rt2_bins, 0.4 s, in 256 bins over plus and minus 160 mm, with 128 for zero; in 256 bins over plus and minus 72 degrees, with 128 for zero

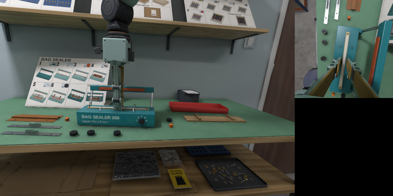R 580 -453 83, 0 0 -100, -13 -99 0, 24. Base. Camera 540 101 237, -14 -96 -23, -99 13 4

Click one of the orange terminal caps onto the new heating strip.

0 142 126 159 128 128 128 206 128 128 128
